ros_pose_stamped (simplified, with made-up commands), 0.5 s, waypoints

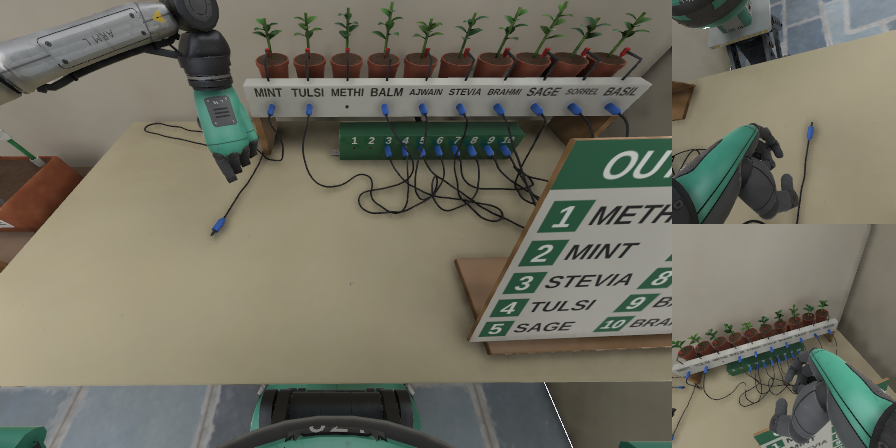R 365 -289 426, 21 61 -76, 83 -52 -20, 14, tips 17 26 106, 17 68 108, 6 43 74, -10 41 66, -22 39 60. L 518 212 113, 28 31 -91, 81 42 40, 14, tips 17 -27 106, 17 -68 107, 6 -43 74, -10 -40 66, -21 -39 59. Base. Head 0 43. Camera 171 0 409, 57 0 -82, 0 -100 0
right_pose: {position: {x: 0.3653, y: -0.2893, z: 0.4257}, orientation: {x: -0.837, y: -0.425, z: -0.246, w: 0.242}}
right_gripper: {position: 0.0143}
right_thumb: {thumb_x: 0.0168, thumb_y: 0.0262, thumb_z: 0.1060}
right_index: {index_x: 0.0175, index_y: 0.0677, index_z: 0.1080}
right_middle: {middle_x: 0.0061, middle_y: 0.0433, middle_z: 0.0742}
right_ring: {ring_x: -0.0095, ring_y: 0.0407, ring_z: 0.0659}
right_little: {little_x: -0.0215, little_y: 0.0393, little_z: 0.0599}
left_pose: {position: {x: 0.5182, y: 0.2125, z: 0.1130}, orientation: {x: 0.495, y: 0.842, z: 0.211, w: 0.044}}
left_gripper: {position: 0.0139}
left_thumb: {thumb_x: 0.0172, thumb_y: -0.0267, thumb_z: 0.1064}
left_index: {index_x: 0.0172, index_y: -0.0677, index_z: 0.1074}
left_middle: {middle_x: 0.0064, middle_y: -0.0434, middle_z: 0.0739}
left_ring: {ring_x: -0.0096, ring_y: -0.0399, ring_z: 0.0658}
left_little: {little_x: -0.0214, little_y: -0.0394, little_z: 0.0593}
base: {forward: 0.0000, left: 0.0000, turn_left: 0.000}
head: {pan: 0.001, tilt: 0.750}

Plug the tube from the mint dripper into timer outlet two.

right_pose: {position: {x: 0.3652, y: -0.2892, z: 0.4257}, orientation: {x: -0.837, y: -0.425, z: -0.246, w: 0.242}}
right_gripper: {position: 0.0144}
right_thumb: {thumb_x: 0.0168, thumb_y: 0.0267, thumb_z: 0.1053}
right_index: {index_x: 0.0166, index_y: 0.0676, index_z: 0.1078}
right_middle: {middle_x: 0.0061, middle_y: 0.0434, middle_z: 0.0743}
right_ring: {ring_x: -0.0096, ring_y: 0.0400, ring_z: 0.0654}
right_little: {little_x: -0.0214, little_y: 0.0393, little_z: 0.0600}
left_pose: {position: {x: 0.4952, y: 0.2282, z: 0.0757}, orientation: {x: 0.272, y: 0.945, z: 0.146, w: -0.109}}
left_gripper: {position: 0.0140}
left_thumb: {thumb_x: 0.0166, thumb_y: -0.0266, thumb_z: 0.1063}
left_index: {index_x: 0.0171, index_y: -0.0676, index_z: 0.1074}
left_middle: {middle_x: 0.0064, middle_y: -0.0437, middle_z: 0.0738}
left_ring: {ring_x: -0.0097, ring_y: -0.0399, ring_z: 0.0659}
left_little: {little_x: -0.0208, little_y: -0.0395, little_z: 0.0584}
base: {forward: 0.0001, left: 0.0000, turn_left: 0.000}
